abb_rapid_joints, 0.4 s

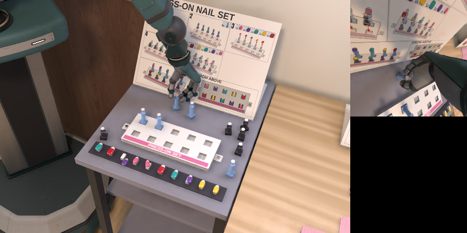R joints -53 50 95 21 -20, 382 430 43, -5 -41 -91, 31 86 -40, 20, tips 15 28 124, 24 63 125, 6 64 125. Torso joints 650. Base. Camera 1100 -26 828, -59 37 -72, 51 86 2
MoveAbsJ [-52.8,49.8,95.4,20.8,-19.8], vmax, fine, tool0;
g_MoveTo 20.1;
Set_thumb [15.5,28.0,124.1];
Set_index [24.0,62.6,125.2];
Set_middle [6.2,63.6,125.2];
Set_torso [650.0];
Set_base [0.0,0.0,0.0];

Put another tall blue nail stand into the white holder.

MoveAbsJ [-52.8,50.3,95.3,20.4,-19.8], vmax, fine, tool0;
g_MoveTo 8.7;
Set_thumb [15.5,33.4,124.1];
Set_index [24.0,55.8,125.2];
Set_middle [6.2,55.9,125.2];
Set_base [0.3,0.0,0.0];
